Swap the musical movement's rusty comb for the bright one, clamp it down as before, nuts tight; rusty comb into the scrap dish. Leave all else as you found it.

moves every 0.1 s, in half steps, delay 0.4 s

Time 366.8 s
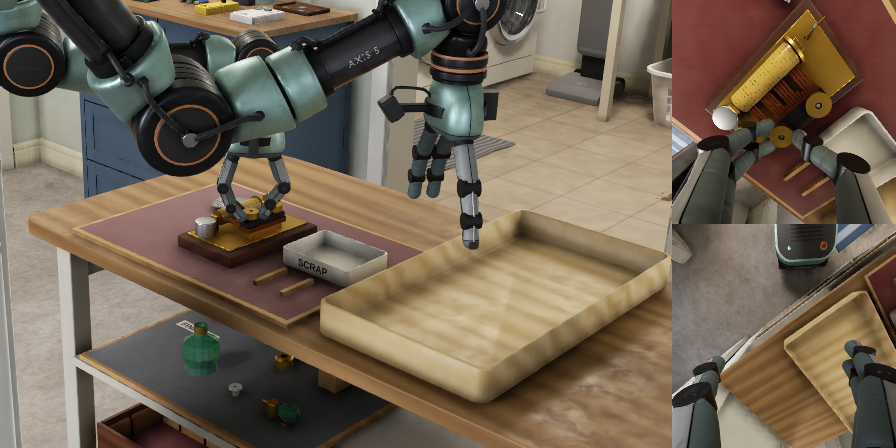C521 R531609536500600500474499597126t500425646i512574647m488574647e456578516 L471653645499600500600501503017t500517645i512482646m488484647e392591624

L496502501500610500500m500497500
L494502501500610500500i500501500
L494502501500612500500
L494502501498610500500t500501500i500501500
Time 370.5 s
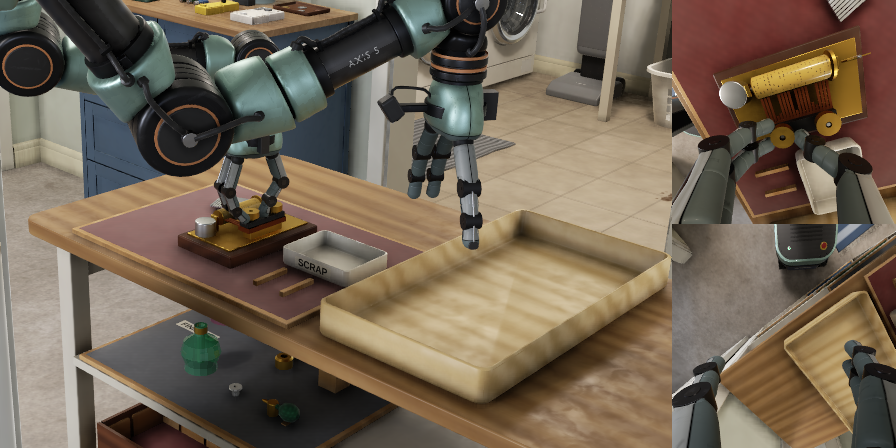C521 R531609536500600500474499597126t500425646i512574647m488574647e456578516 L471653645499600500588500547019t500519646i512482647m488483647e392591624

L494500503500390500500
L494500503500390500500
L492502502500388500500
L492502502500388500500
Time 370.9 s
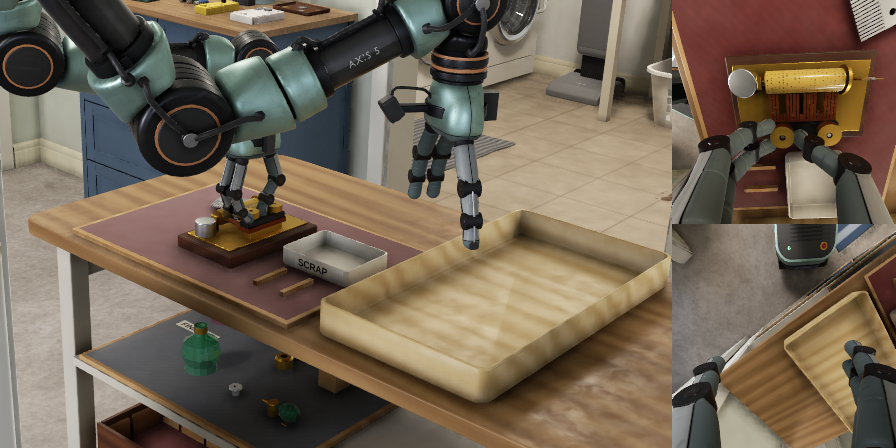C521 R531609536500600500474499597126t500425646i512574647m488574647e456578516 L471654645500600500567500574017t500518645i512483646m488485646e391591625

L492500502500388500500
L492500500500390500500
L494502499500388500500
L494502499500390500500
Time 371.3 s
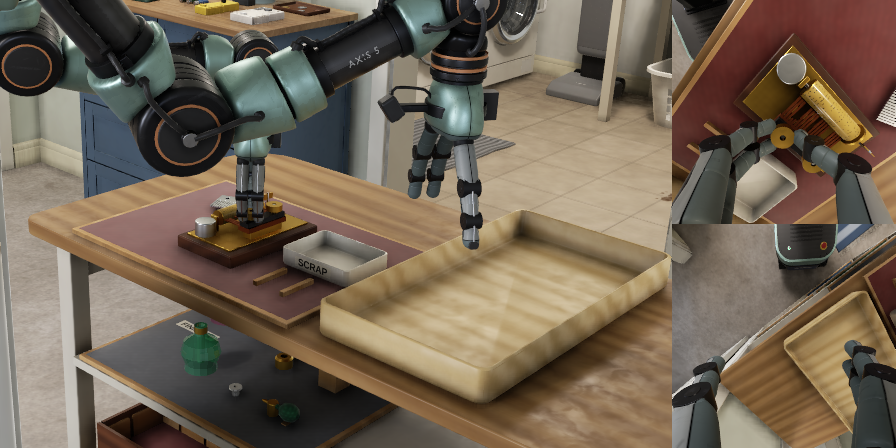C521 R531609536500600500474499597126t500425646i512574647m488574647e456578516 L471653646500600500491500600017t500518645i512483646m488485646e391591625

L493500497500390500500
L493502497500388500500
L495502497500388498500
L495500497500386498500
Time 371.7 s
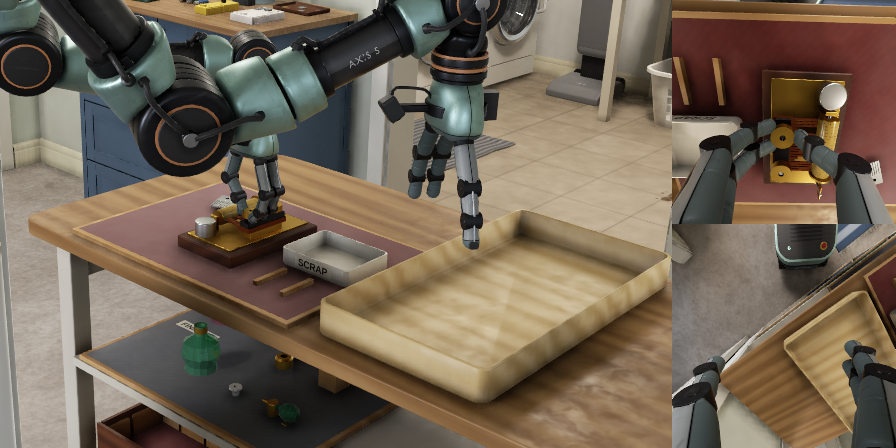C521 R531609536500600500474499597126t500425646i512574647m488574647e456578516 L471653646500600500420499560017t500518645i512483646m488485647e391591625

L497500496500390500500
L497502496500390500500
L498502498500390498500
L500500498500392498500
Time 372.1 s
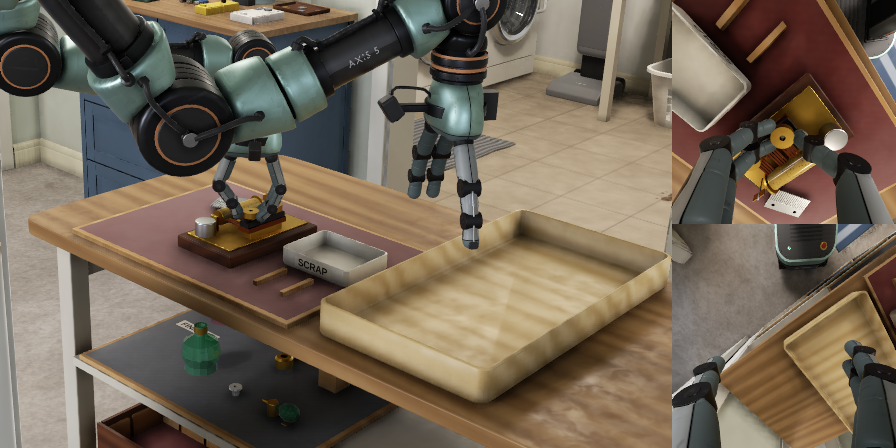C521 R531609536500600500474500597126t500425646i512574647m488574647e456578516 L470653645500600500402500481017t500518645i512483646m488485647e390591624

L500500498500390500500
L500502500500390500500
L500502500500388498500
L500500500500390498500
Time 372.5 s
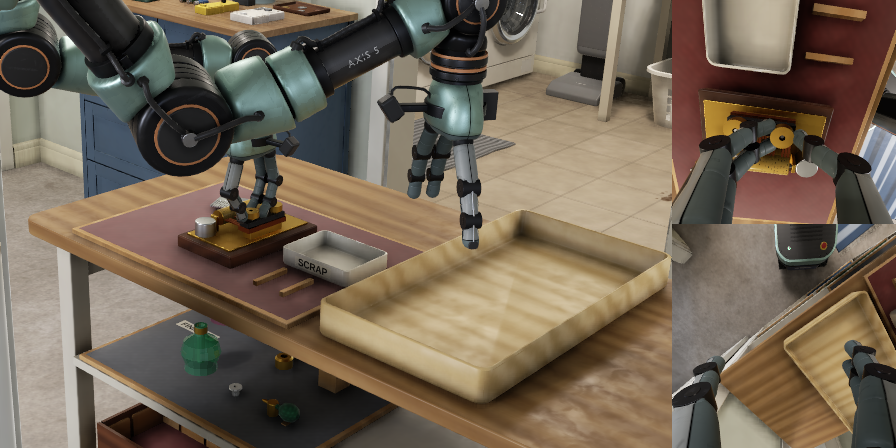C521 R531609536500600500474499597126t500425646i512574647m488574647e456578516 L470653645500600501448500415017t500517645i512483646m488485647e390591624

L500500502500390498500
L500502502500388500500
L498502502500392500500
L498500502500392498500
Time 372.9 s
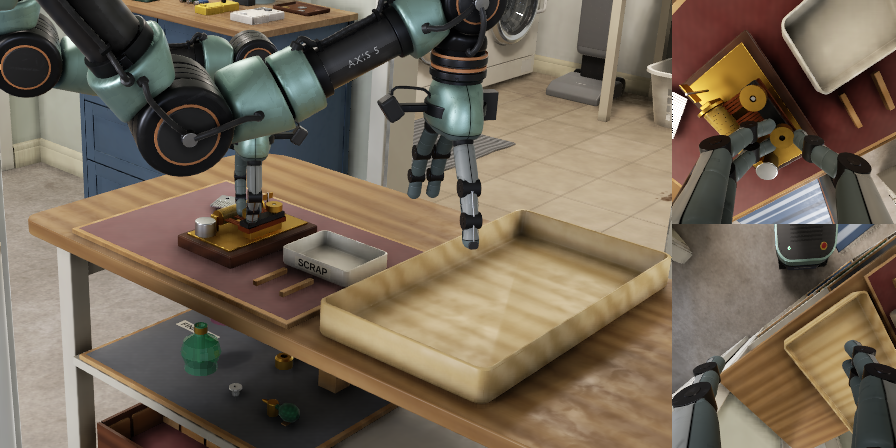C521 R531609536500600500474499597126t500425646i512574647m488574647e456578516 L471653645499600501528501404017t500517645i512483647m488485647e391591624

L499502504500398498500
L496502503500432500500
L496500503
hold
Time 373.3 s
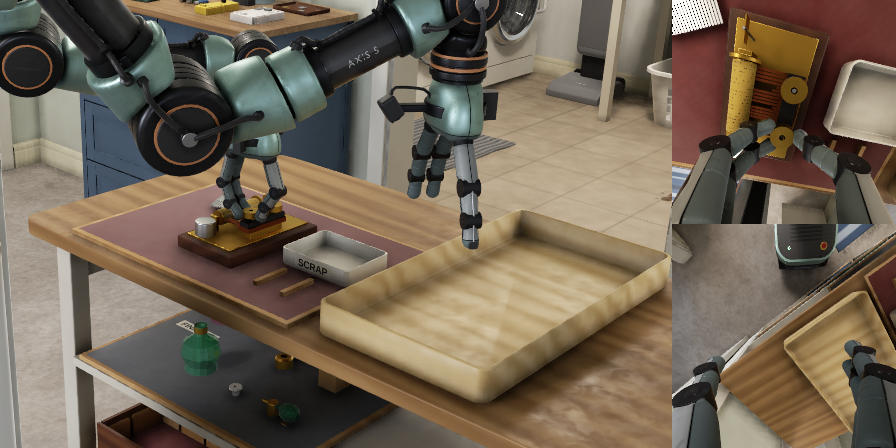C521 R531609536500600500474499597126t500425646i512574647m488574647e456578516 L471653645499600500590501456017t500517645i512483647m488485647e392591624

hold
Lt500494497i500505498m500505498
L496500503500508500500t500501500i500501500m500501500
L496500501500546500500t500501500i500499500m500498500
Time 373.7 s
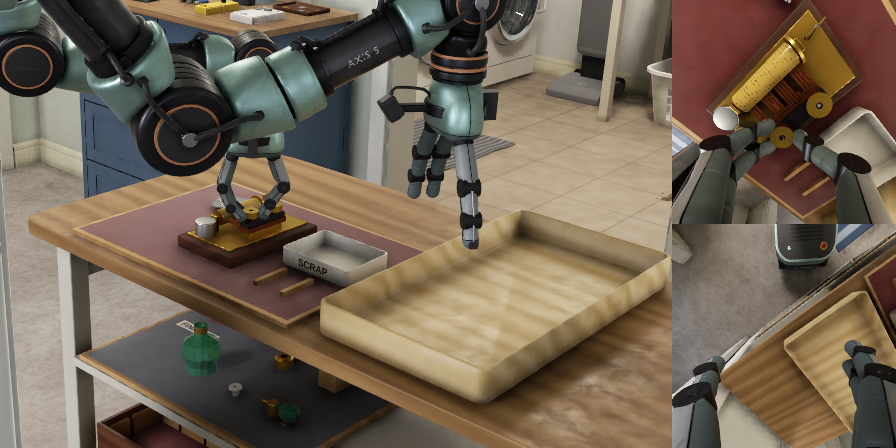C521 R531609536500600500474499597126t500425646i512574647m488574647e456578516 L471653645499600500600501504017t500517645i512483647m488485647e392591624

L496502501500588498500t500502500i500497500m500497500
L496502501500606498500t500503500i500496500m500496500
L496502501500610500500t500504500m500496500
L496502501500612500500t500502500
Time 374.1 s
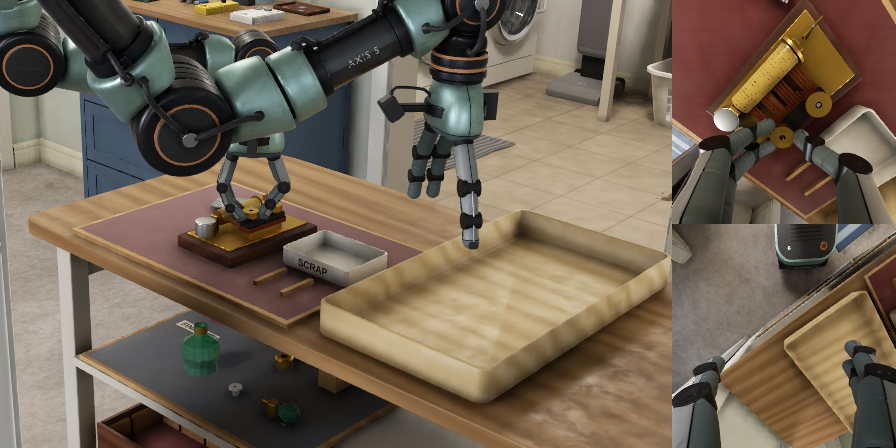C521 R531609536500600500474499597126t500425646i512574647m488574647e456578516 L471653645499600500599501489019t500519645i512481647m488484647e392591624

L494502501500612500500t500501500m500497500
L494502501500612500500
L494502503500608500500t500501500m500499500
L494502503498610500500
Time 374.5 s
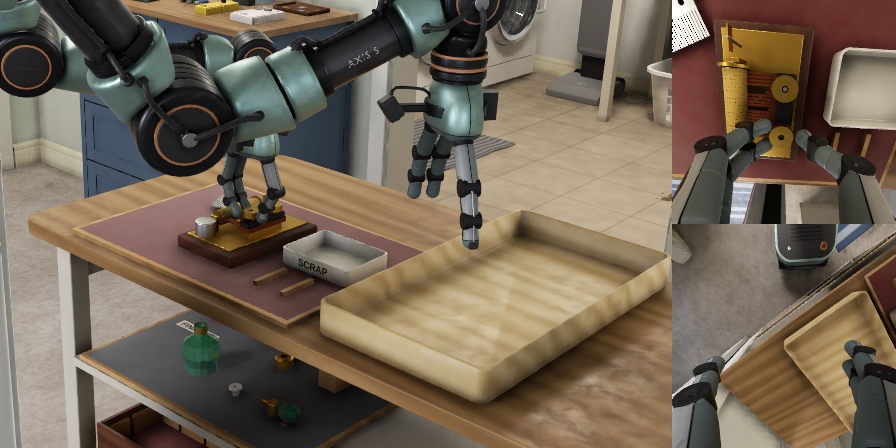C521 R531609536500600500474499597126t500425646i512574647m488574647e456578516 L471653645500600500560500420027t500522645i512478647m488479647e391591624

L493502503498612500500i500501500
L494502503500610500500
L494502503500610500500
L494500503500610500500
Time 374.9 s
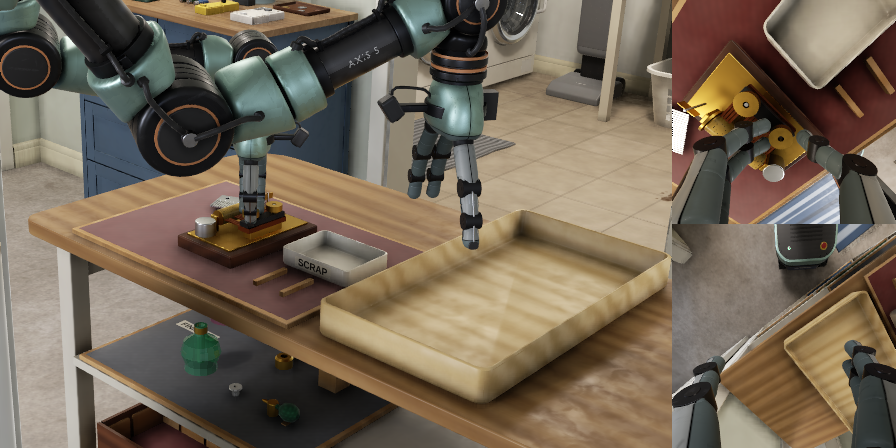C521 R531609536500600500474499597126t500425646i512574647m488574647e456578516 L471653645500600501492501400028t500523646i512477647m488478647e391591624

L495500505500610500500
L495502505500612500500
L497504505500608500500
L497502505500610500500
